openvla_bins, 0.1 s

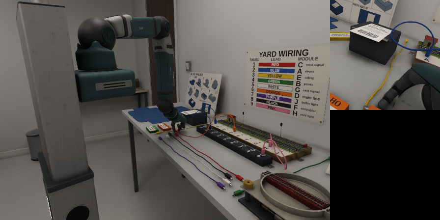R 69 114 1196, -15 78 61, 90 -15 40, 5, tips 16 33 124, 16 61 126, 6 44 74. Base. Camera 417, -4 -97 -24

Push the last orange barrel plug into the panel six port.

128 128 128 128 128 128 0 128 129 127 128 127 127 128 128 128 128 128 128
